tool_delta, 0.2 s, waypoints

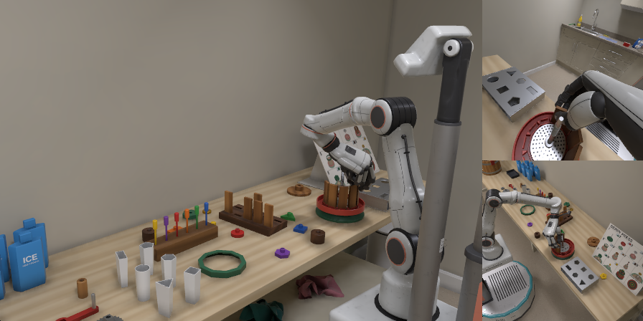R 444 602 1711, 20 93 31, 91 -6 -40, 8, tips 21 52 177, 33 81 178, 9 81 178, -15 61 79, -31 59 72. Base. Camera 734, 1 29 96, 100 -2 0

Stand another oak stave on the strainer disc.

R500500499500500500505t500497500i500503500m500503500r500500500l501500500
